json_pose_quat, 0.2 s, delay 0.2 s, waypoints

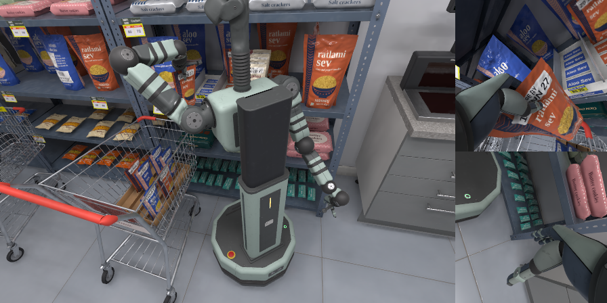R -214 -355 490, -19 -13 -97, 94 -30 -15, 81, tips 13 -10 103, 18 89 104, 3 90 105, -11 90 102. L 449 115 1111, 21 -8 -97, -97 11 -22, 3, tips 13 -28 105, 18 -44 106, 3 -44 105, -11 -39 103. Base. Camera -704 392 1631, 69 -28 -67, -44 -89 -8
{"right": {"position": [-0.214, -0.355, 0.490], "rotation": [0.006, -0.798, -0.592, 0.115], "gripper": 0.081, "thumb": [0.013, -0.010, 0.103], "index": [0.018, 0.089, 0.104], "middle": [0.003, 0.090, 0.105], "ring": [-0.011, 0.090, 0.102]}, "left": {"position": [0.449, 0.115, 1.111], "rotation": [0.054, -0.658, 0.744, -0.099], "gripper": 0.003, "thumb": [0.013, -0.028, 0.105], "index": [0.018, -0.044, 0.106], "middle": [0.003, -0.044, 0.105], "ring": [-0.011, -0.039, 0.103]}, "base": [0.000, 0.000, 0.000]}

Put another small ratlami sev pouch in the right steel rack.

{"right": {"position": [-0.214, -0.355, 0.489], "rotation": [0.004, -0.798, -0.592, 0.113]}, "left": {"position": [0.422, -0.023, 1.150], "rotation": [0.046, -0.485, 0.863, -0.134], "gripper": 0.000, "thumb": [0.012, -0.031, 0.104], "index": [0.018, -0.043, 0.105], "ring": [-0.011, -0.039, 0.102]}}
